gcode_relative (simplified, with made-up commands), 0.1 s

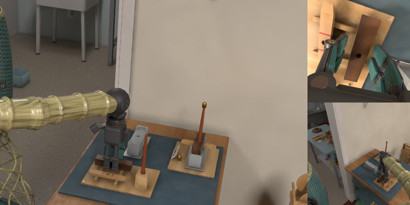R 700 -1 54, 0 0 -100, -23 97 0, 54. Camera 1368 -1217 959, -36 82 -43, 89 44 8

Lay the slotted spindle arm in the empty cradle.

G91 G1 X0.1 Y0.0 Z-0.5 A0.0 B0.0 C0.0 S18.9
